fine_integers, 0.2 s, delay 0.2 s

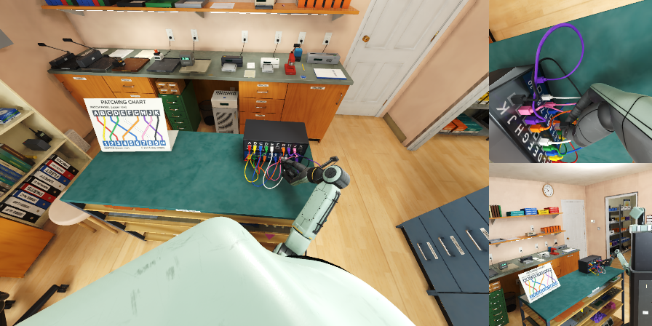R 486 386 977, -15 99 -8, -7 -9 -99, 0, tips 19 45 149, 21 69 151, 8 54 76, -13 52 67. Base. Head 59 52. Camera 69 65 1606, 32 53 -79, 86 -51 0
48590,38603,97702,-16564,-585,1742,0,1921,4463,14878,2138,6938,15058,836,5395,7614,-1335,5208,6710,0,0,0,10300,9070

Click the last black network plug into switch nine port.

51055,34834,94673,-16488,-646,1721,15,2134,6654,14077,2510,4759,14186,835,5393,7593,-1333,5221,6711,0,2,1,10290,9070
